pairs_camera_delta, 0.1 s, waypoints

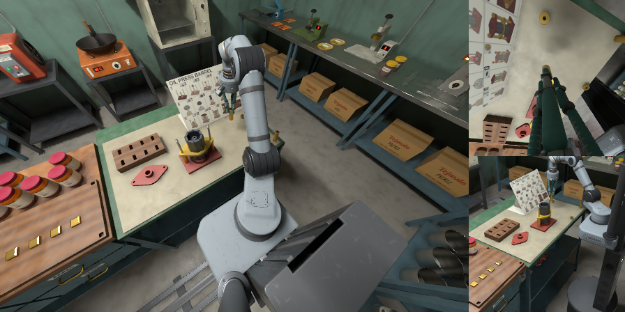R -19 -256 870, 0 55 84, 99 -11 7, 22. Base. Camera 746, 0 -55 -83

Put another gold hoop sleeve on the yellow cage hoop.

position x=-78 y=+22 z=-81 rotation rx=-0.6 ry=-1.9 rz=-2.7 grip=-7 | base forward=+0 left=+0 turn_left=+0.0
